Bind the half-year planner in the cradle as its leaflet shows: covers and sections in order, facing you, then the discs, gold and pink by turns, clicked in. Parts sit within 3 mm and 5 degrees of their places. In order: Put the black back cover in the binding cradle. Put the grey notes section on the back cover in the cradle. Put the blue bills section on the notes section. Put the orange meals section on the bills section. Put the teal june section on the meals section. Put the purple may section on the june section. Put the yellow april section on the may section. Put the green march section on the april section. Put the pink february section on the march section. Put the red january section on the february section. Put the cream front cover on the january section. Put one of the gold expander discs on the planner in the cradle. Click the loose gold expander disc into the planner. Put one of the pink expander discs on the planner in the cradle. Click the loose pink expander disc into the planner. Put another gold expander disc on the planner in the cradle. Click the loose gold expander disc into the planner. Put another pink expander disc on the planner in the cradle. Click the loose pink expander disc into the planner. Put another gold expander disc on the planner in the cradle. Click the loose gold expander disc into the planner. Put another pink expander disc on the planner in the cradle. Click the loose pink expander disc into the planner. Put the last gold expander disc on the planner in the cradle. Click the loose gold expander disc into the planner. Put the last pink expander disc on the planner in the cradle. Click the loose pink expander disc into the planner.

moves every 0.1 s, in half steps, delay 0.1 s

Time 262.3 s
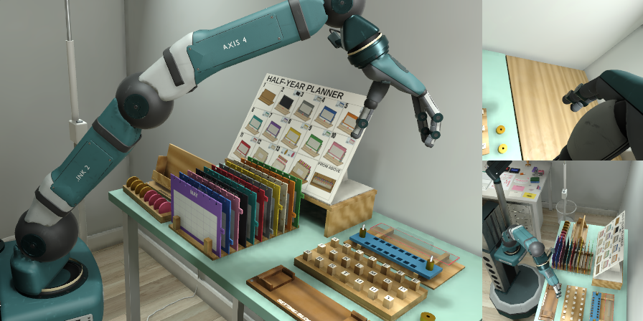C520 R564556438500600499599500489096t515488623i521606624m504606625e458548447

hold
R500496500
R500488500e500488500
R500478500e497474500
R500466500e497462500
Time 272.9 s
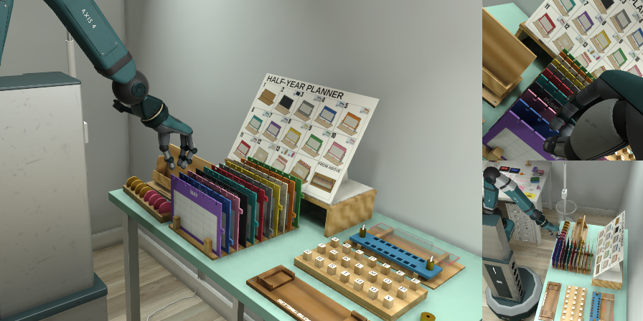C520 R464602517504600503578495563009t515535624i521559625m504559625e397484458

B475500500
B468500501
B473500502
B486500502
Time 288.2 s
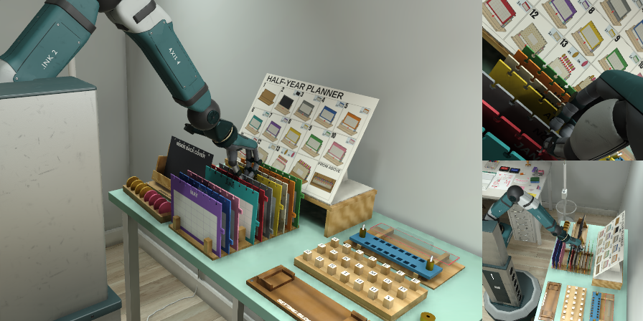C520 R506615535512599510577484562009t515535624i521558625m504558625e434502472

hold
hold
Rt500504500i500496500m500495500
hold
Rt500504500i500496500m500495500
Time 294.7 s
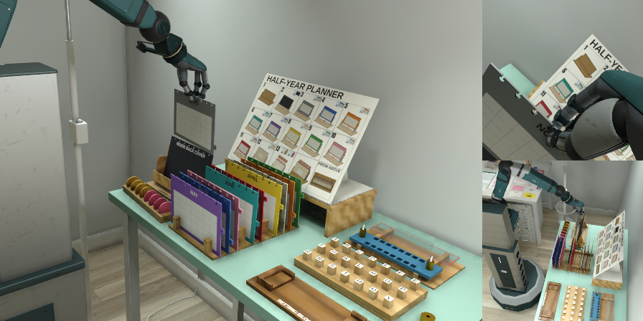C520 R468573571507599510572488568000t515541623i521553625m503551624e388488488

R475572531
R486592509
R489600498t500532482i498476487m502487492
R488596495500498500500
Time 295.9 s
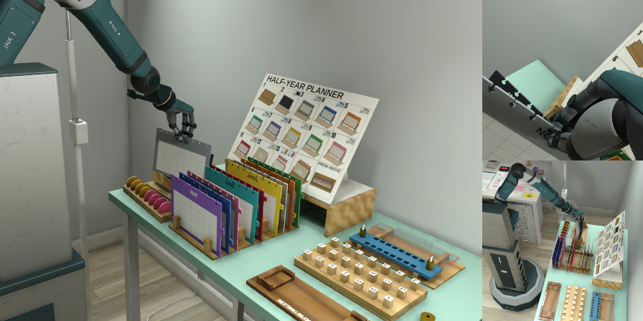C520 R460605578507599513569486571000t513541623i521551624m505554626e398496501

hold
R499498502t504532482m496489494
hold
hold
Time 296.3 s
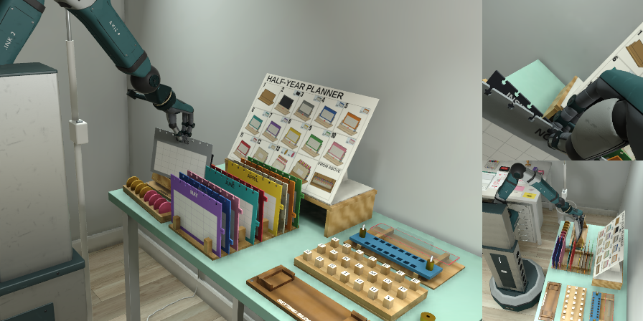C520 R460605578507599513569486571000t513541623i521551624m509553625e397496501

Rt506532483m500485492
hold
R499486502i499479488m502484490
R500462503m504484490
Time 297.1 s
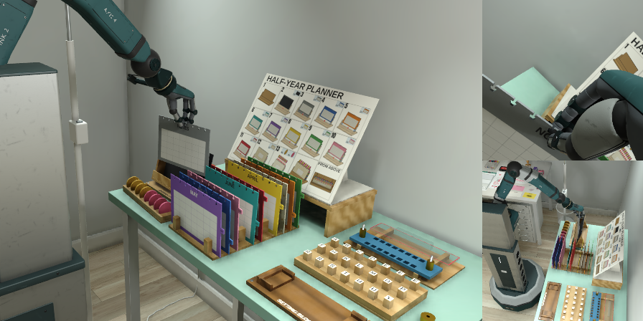C520 R461592579507599513568486571000t514541623i520552624m504553625e393492496

R503408508500500500500
R502428507
R502454504
R502482501
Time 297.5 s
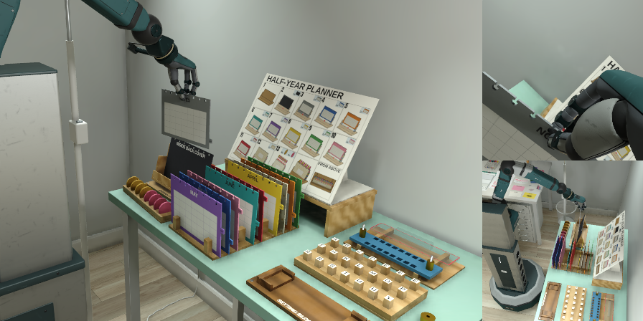C520 R461573581507599513568486572000t513541623i520552624m502552624e388489490

hold
hold
hold
B501500500
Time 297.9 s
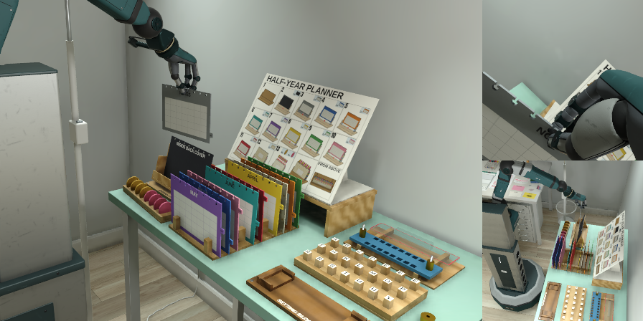C520 R461571581507599513568486572000t513541623i520552624m502552624e387488490

B509500500
B523500500
R496500505 B538500500
B549500500
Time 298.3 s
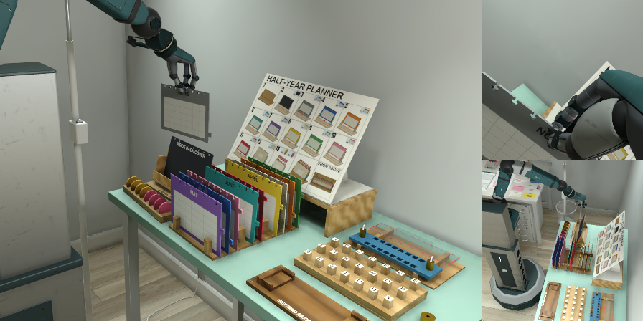C520 R460570583507599513568486572000t513541623i520552624m502552624e385488493

B554500500
B553500499
B547500499
B536500500
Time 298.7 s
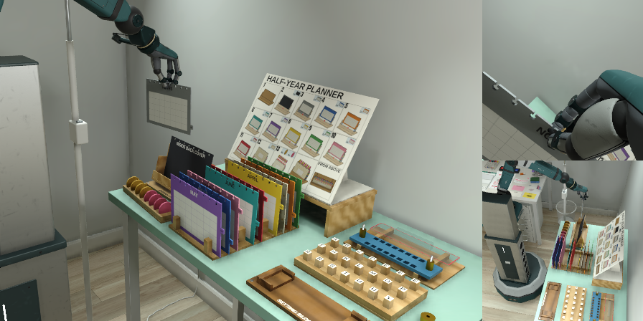C520 R445571601507599513568486572000t513541623i520552624m502552624e371488510

B520500500
hold
hold
hold
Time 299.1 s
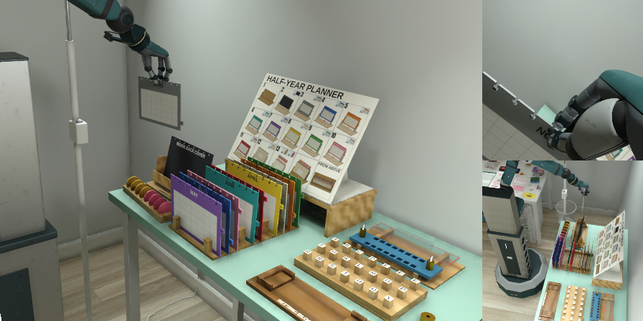C520 R438571609507599513568486571000t513541623i520552624m502552624e364488518

hold
Rt506533482m503486491
hold
hold
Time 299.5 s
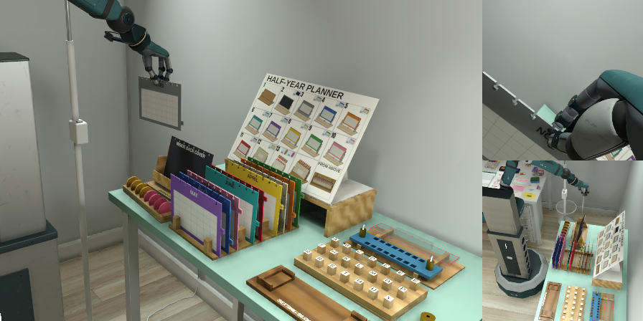C520 R438571609507599513568486571000t513541623i520552624m502552624e364488517

Rt506533482m501487492
hold
hold
Rm499488494 B496500500
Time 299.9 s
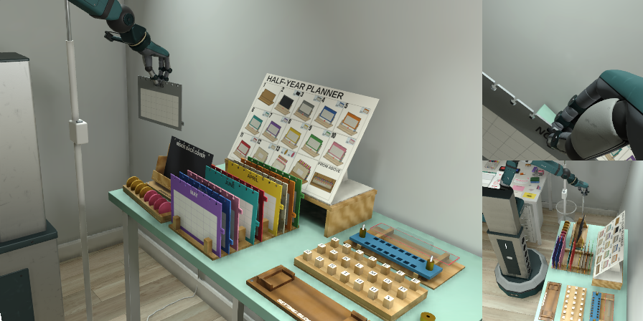C520 R439571609507599513568486571000t514541623i520552624m506552625e364488517

B484500500
B468500500
B456500500
B451500500
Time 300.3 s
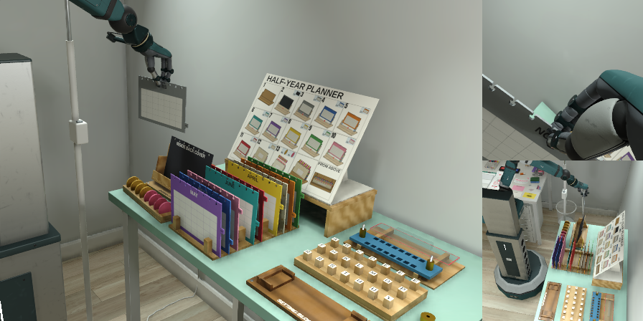C520 R442571604507599513568486572000t514541623i520551624m508553625e369488512

B455500500
Rt507533482 B467500500
B484500500
hold
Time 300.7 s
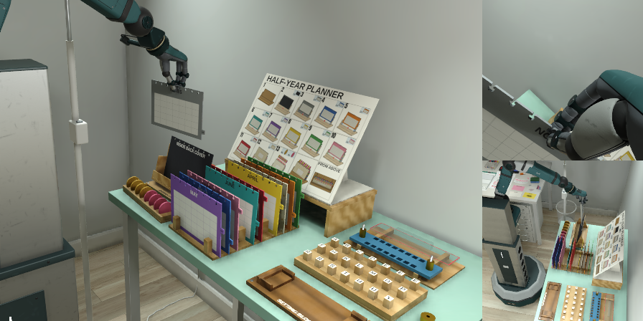C520 R455570589507599513569486571000t514541623i520551624m508553625e380488498

hold
hold
hold
Rt507533482i499480489m497487492
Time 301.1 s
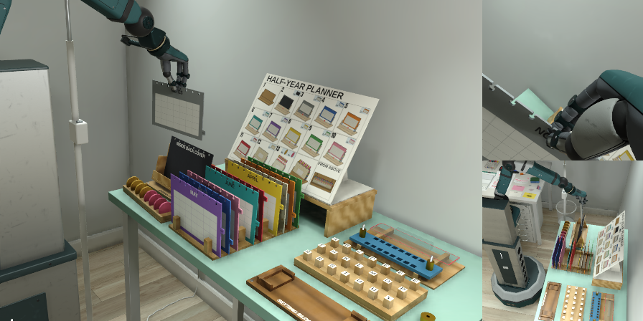C520 R455571589507599513568486572000t515541623i520551624m508553625e381488498

hold
hold
hold
R513500477501506498500
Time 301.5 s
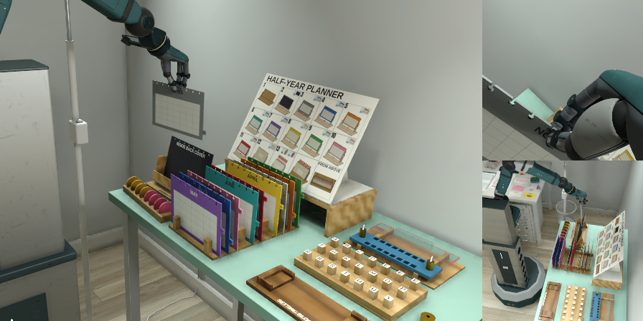C520 R455571589507599513568486571000t515541623i521551624m508553625e381488497

R524504455505510497500
R526528446505512497500t508534482m497486492
R521558452505510497500
R512582471503506497500
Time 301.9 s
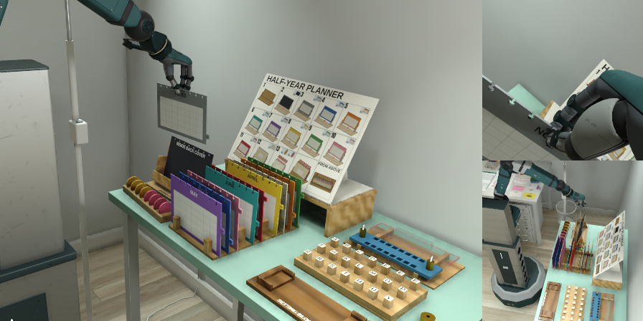C520 R459573581509598515572483567000t515541623i521551624m507553625e381487495

R502596486
R494604492
R490600494
R490576496
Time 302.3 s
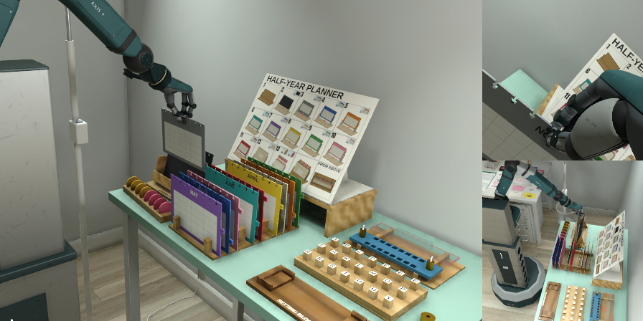C520 R460593577511598516574481565000t516541624i521552624m504552625e387491500

R494548498
R496524499
hold
hold
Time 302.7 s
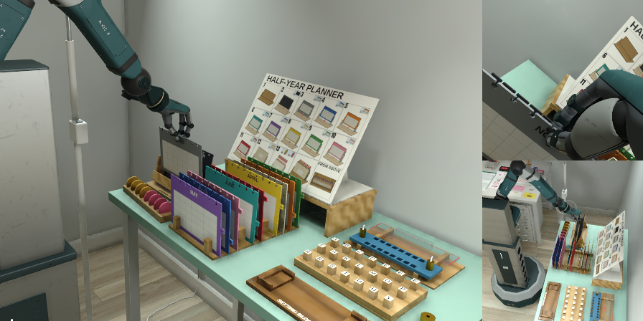C520 R458605577511598517574481565000t516541624i521552624m504552625e391494505

hold
R506510508499500502500
R508524515500500503500
R505528512
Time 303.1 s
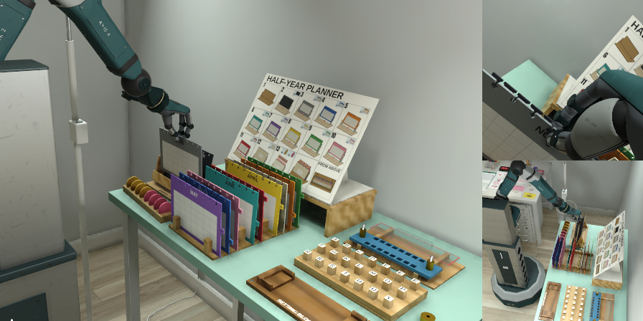C520 R458605577511598517574481565000t516541624i521552624m504552625e392495505

R499522504
R499516502
R505514504
R511512509
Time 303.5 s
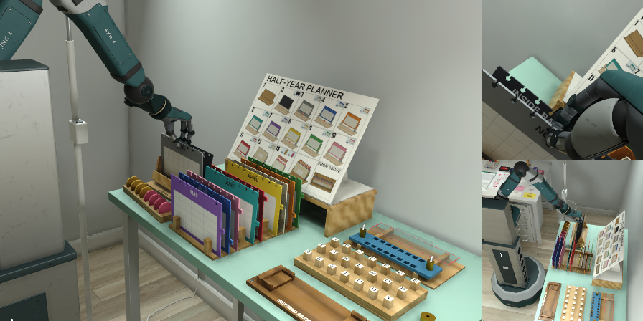C520 R459611579510598517574482565000t516541624i521552624m504552625e395497508

R511510509
hold
hold
hold
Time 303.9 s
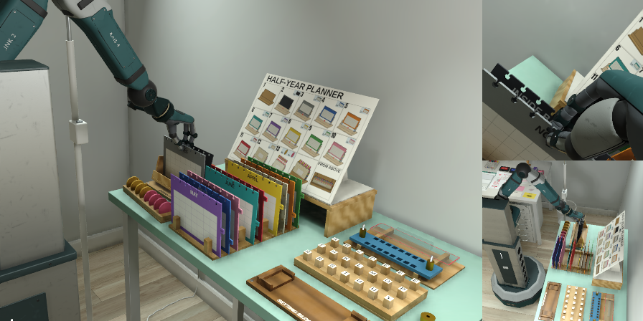C520 R461613581509598516574482565000t516541624i521552624m504552625e397499510

R500500500500500500500t504518492i499489495m500493496
R500498500t499500500i500499500m500499500
Rt500498500i500502500m500502500
Rt500496500i500504500m500504500
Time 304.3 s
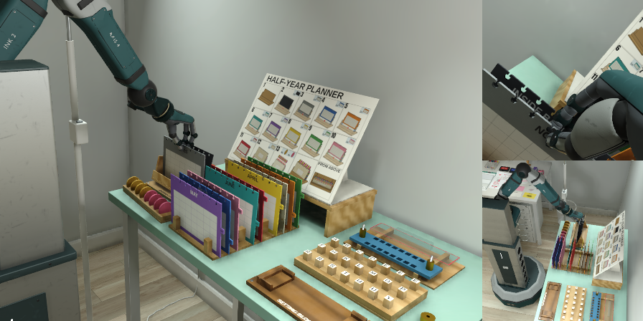C520 R461613581509598516574482565000t516540624i522552624m504552625e397499510

R498498499t500495500i500506500m500508500
R500496500t500494500i500507500
R503488503t500497500i500504500
R505478504i500502501
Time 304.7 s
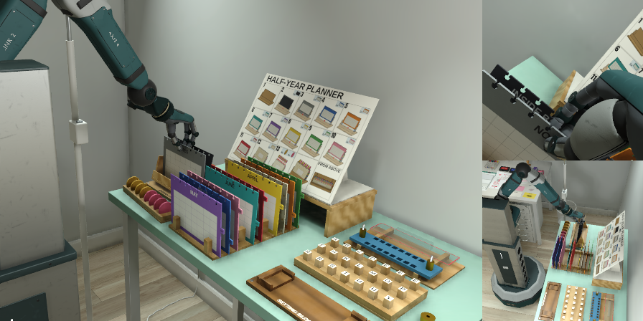C520 R461612581509598516574482565010t515534624i522558625m504559625e396499510

R505468504
R501462498t500502501i500498501m500498500
R488462471497500500500t500505499i499497499m500497499
R472468441496502499500t500502501i500498500m500498500
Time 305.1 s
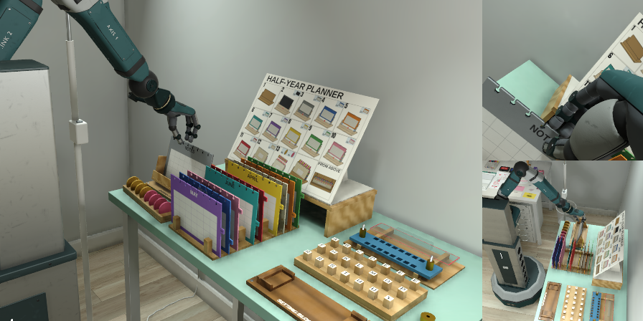C520 R461606581510598516574482565012t515533624i522560626m504561626e394496508

R461482420496502499500
R457496409496504499500t500499500
R457504406494504498500
R459506408494504498500
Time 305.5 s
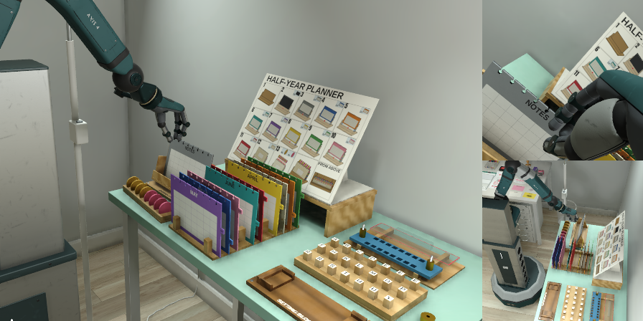C520 R454602566511598514575483564008t515535625i522558626m504559625e386490497

R465506419494504500500
R473504437494504500500
R488502465
R498502487
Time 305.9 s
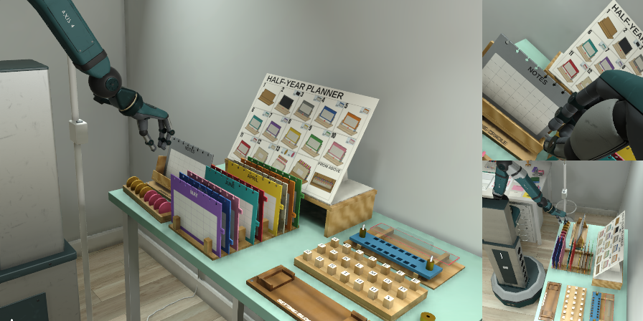C520 R446603549512599510577484562008t515535624i522558626m504559626e378486489

hold
hold
hold
hold
R500500500 B496500500
